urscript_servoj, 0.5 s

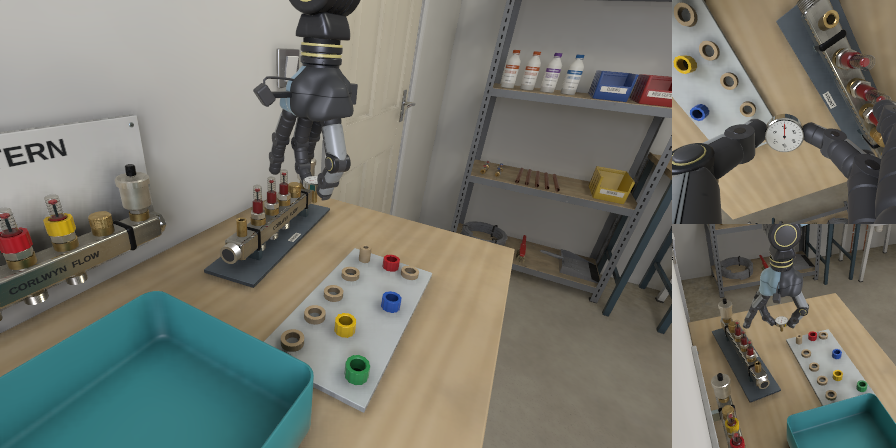R joints 14 37 12 101 -11 43 25, 734 -59 171, 0 0 -100, 93 -36 0, 34, tips 0 -29 175, 30 97 176, 0 28 178, -30 94 176. Torso joints 623. Camera 383 385 378, 50 -74 -45, -80 -59 7
servoj([0.2466, 0.6503, 0.2169, 1.7576, -0.1959, 0.7544, 0.4391])
rq_move(198)
set_thumb([0.000, -0.029, 0.175])
set_index([0.030, 0.097, 0.176])
set_middle([0.000, 0.028, 0.178])
set_ring([-0.030, 0.094, 0.176])
set_torso([0.623])

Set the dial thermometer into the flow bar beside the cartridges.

servoj([0.1217, 0.7697, 0.2190, 1.5366, -0.2076, 0.8563, 0.5064])
rq_move(223)
set_thumb([0.000, -0.019, 0.172])
set_middle([0.000, 0.011, 0.172])
